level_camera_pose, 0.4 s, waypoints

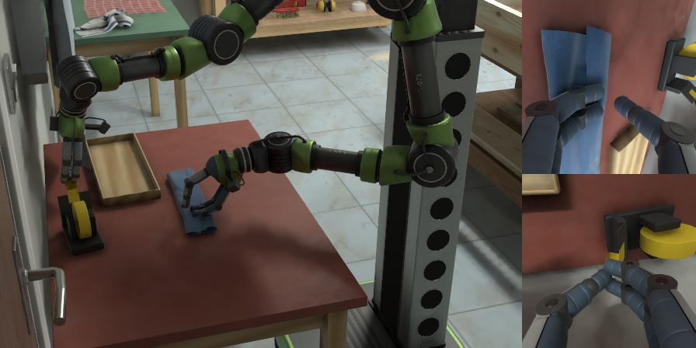R -442 772 1488, -10 95 -30, 38 -24 -89, 0, tips 0 -6 146, 12 3 147, -12 2 147. L -169 851 1484, -69 71 -18, -68 -71 -18, 10, tips 0 14 146, 12 -13 146, -12 -13 147. Base. Camera 1650, -1 46 89, 100 1 0
R390693622490595470538476411000t500500500i500500500m500500500 L458713621431571482432429482010t500500500i500500500m500500500 B500500500

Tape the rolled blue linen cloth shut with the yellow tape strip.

R390690621t500509496i500493497m500493497 L458714621432571482431430482018t500500499i500494502m500490503
